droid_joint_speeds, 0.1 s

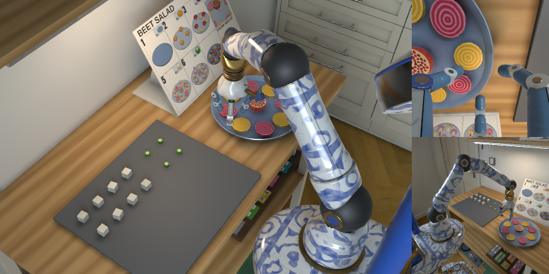R joints 7 34 -27 96 18 55 -99, 491 -222 72, 0 0 -100, 53 85 0, 61, tips 0 -38 147, 34 20 147, -34 19 147. Torso joints 520. Base. Camera -30 672 1127, 38 -55 -75, -82 -57 0

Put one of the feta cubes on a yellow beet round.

[-0.40, -0.13, 0.16, 0.17, -0.13, -0.09, 0.20, 0.65, 0.000, -0.046, -0.011, 0.026, 0.020, -0.009, -0.036, 0.020, -0.009, 0.000, 0.000, 0.000, 0.00]
